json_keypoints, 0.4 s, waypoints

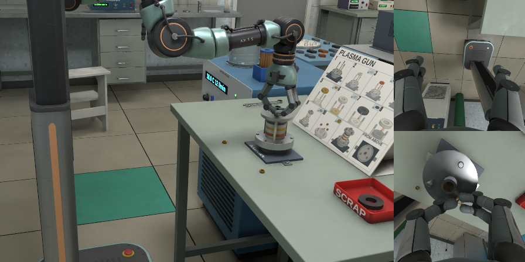R 485 -334 131, 0 0 -100, 55 -84 -1, 2, tips 0 -12 130, 12 7 129, -12 8 130. L 277 290 225, -1 0 -100, 0 -100 0, 126, tips 0 75 145, 12 -74 147, -12 -74 147. Base. Camera -148 -1393 554, 32 87 -37, 94 -33 4
{"right": {"points": [485.6, -334.0, 250.6, 479.1, -324.6, 130.6, 491.0, -342.6, 130.5], "thumb": [0.0, -11.5, 130.1], "index": [11.5, 6.6, 129.4], "middle": [-11.5, 7.6, 130.0]}, "left": {"points": [277.3, 290.4, 344.6, 276.6, 217.2, 224.7, 276.8, 363.3, 224.5], "thumb": [0.0, 75.1, 145.5], "index": [11.5, -74.1, 146.5], "middle": [-11.5, -74.1, 146.5]}, "base": [0.0, 0.0, 0.000]}

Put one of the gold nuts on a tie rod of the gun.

{"right": {"points": [485.0, -334.2, 252.4, 479.1, -325.6, 132.4, 490.2, -342.3, 132.4], "thumb": [0.0, -7.2, 126.8], "index": [11.5, 4.8, 128.4], "middle": [-11.5, 5.4, 128.6]}, "left": {"points": [276.4, 290.7, 344.7, 275.6, 217.6, 224.7, 275.9, 363.7, 224.7]}, "base": [0.0, 0.1, 0.000]}
